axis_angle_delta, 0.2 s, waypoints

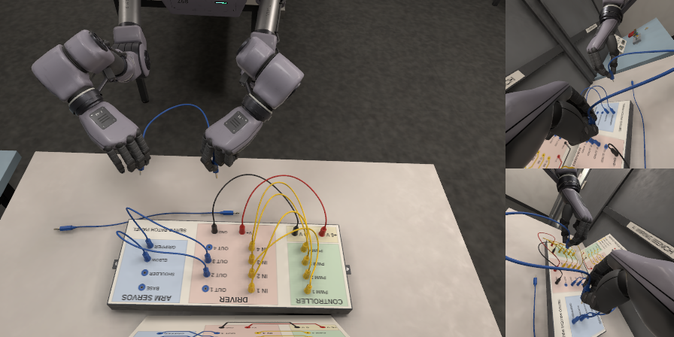R 706 -78 254, 14 21 -97, 59 77 25, 3, tips 15 38 124, 22 59 125, 5 53 125, -11 51 122, -29 52 110. L 703 86 254, 14 -20 -97, -62 75 -24, 5, tips 15 -37 124, 21 -57 125, 5 -56 125, -12 -43 55, -28 -40 51. Base. Camera 1168 148 839, -61 3 -79, -1 100 4

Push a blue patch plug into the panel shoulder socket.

right position: 0.1 0.0 0.0; gripper: 0.0; thumb: 0.3 2.2 -1.0; index: -0.1 -1.5 -0.6; middle: 0.0 -0.7 -0.4; ring: 0.0 0.0 0.0; little: 0.0 0.0 0.0
left position: 0.0 0.0 0.0; rotation: 0.26 0.75 -0.60 0.1; gripper: 0.0; thumb: 0.4 -2.3 -1.0; index: -0.1 1.5 -0.6; middle: 0.0 1.3 -0.7; ring: 0.0 0.1 0.1; little: 0.0 0.0 0.0
base: 4.9 1.8 0.0
